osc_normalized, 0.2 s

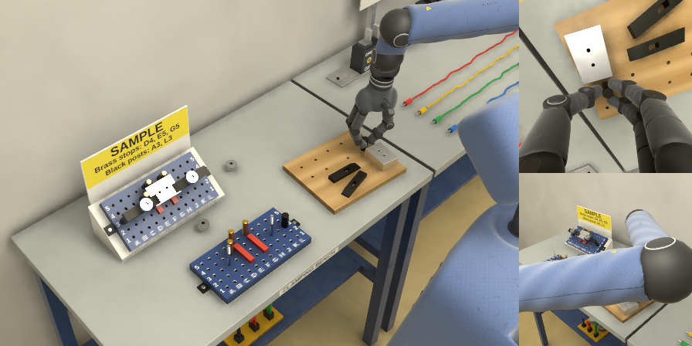R 681 -338 917, 3 8 -100, 40 91 9, 7, tips 0 -16 177, 15 14 178, -15 13 178. Base. Camera -259 766 2155, 57 -44 -70, -61 -79 1

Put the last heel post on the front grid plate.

[0.000, 0.000, 0.000, 0.000, 0.000, 0.000, 0.99, 0.000, 0.033, -0.016, 0.000, -0.020, -0.005, 0.000, -0.017, -0.004, 0.000, 0.000, 0.000]
